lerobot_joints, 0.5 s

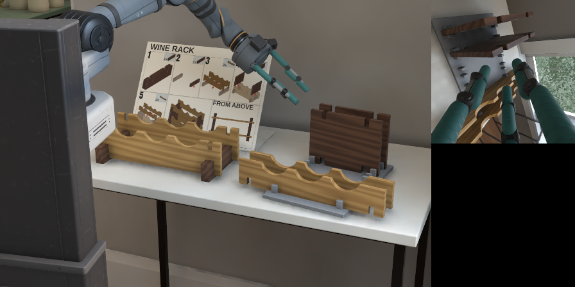R joints -1 26 69 62 135 -72 22, 584 -432 207, -23 -78 -59, 33 -63 70, 40. Torso joints 856. Base. Camera -1254 -669 786, 90 23 -36, 24 -97 -1
{"j1.pos": -0.6, "j2.pos": 25.8, "j3.pos": 68.5, "j4.pos": 62.2, "j5.pos": 134.6, "j6.pos": -72.4, "j7.pos": 22.0, "grip.pos": 32, "t1.pos": 855.9, "forward.pos": 0.0, "left.pos": 0.0, "turn_left.pos": 0.0}

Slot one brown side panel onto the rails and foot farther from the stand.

{"j1.pos": 10.0, "j2.pos": 17.7, "j3.pos": 76.2, "j4.pos": 43.8, "j5.pos": 139.7, "j6.pos": -75.9, "j7.pos": 12.3, "grip.pos": 32, "t1.pos": 855.9, "forward.pos": 0.1, "left.pos": 0.2, "turn_left.pos": 0.0}
